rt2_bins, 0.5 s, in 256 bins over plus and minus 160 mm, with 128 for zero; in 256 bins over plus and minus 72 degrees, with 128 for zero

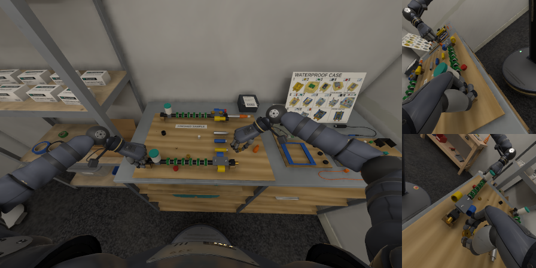R 491 -174 91, 0 0 -100, -18 98 0, 13, tips 15 32 124, 24 60 125, 6 60 125, -10 41 61, -21 40 55. L 419 289 50, 0 -1 -100, -1 100 -1, 0, tips 35 -65 102, 20 -42 64, 5 -40 64, -10 -37 59, -22 -37 55. Base. Head 2 50. Camera 127 2 631, 64 2 -77, 3 -100 0

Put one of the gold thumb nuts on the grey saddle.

0 92 174 136 128 128 173 254 128 128 128 128 128 128 128 128 128 128 128 126 128 128 126 128 127 114 129 128 128 255 128 128 128 128 128 128 128 128 128 128 128 128 128 128 128 128 128 128 128 128
